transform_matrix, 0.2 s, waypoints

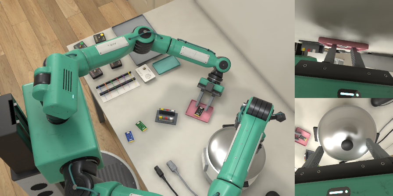R 654 -232 270, 0 0 -100, 0 -100 0, 110. L 639 69 19, -61 -54 -58, 66 -75 0, 36. Camera 183 -663 1473, 14 50 -85, 95 -31 -3
right matrix: 1.000 0.000 -0.002 0.654 0.000 -1.000 0.001 -0.232 -0.002 -0.001 -1.000 0.270; gripper: 0.110
left matrix: 0.429 0.664 -0.613 0.639 0.385 -0.748 -0.541 0.069 -0.817 -0.004 -0.576 0.019; gripper: 0.036

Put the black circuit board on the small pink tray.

right matrix: 1.000 0.000 -0.001 0.653 0.000 -1.000 0.000 -0.232 -0.001 0.000 -1.000 0.270
left matrix: 0.429 0.664 -0.612 0.639 0.385 -0.748 -0.541 0.068 -0.817 -0.003 -0.576 0.023; gripper: 0.042
